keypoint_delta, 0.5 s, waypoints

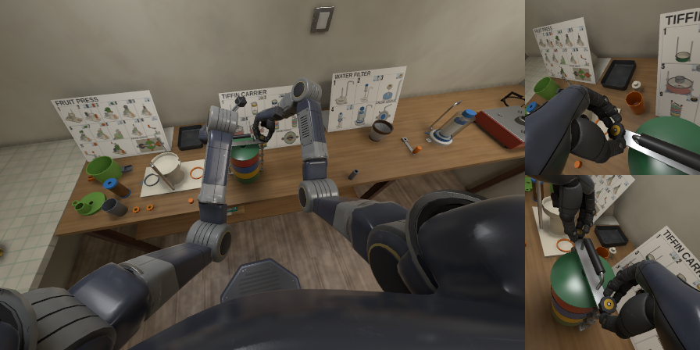R 0 503 496, -13 98 -18, -81 -1 58, 22, tips 15 28 125, 24 65 126, 6 64 126, -10 40 66, -21 39 59. L -158 500 468, 14 97 19, 81 0 -58, 22, tips 15 -28 125, 24 -65 126, 6 -66 126, -10 -41 66, -21 -39 60. Base. Camera 744, 0 84 54, 100 0 0

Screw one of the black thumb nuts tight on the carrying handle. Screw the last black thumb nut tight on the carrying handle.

R510500484454500528507500527t502513496i499493497m500495497r500500495l501500497 L490501515493500468546500469t501490496i499503498m500504497r499500495l501499495 B500500500
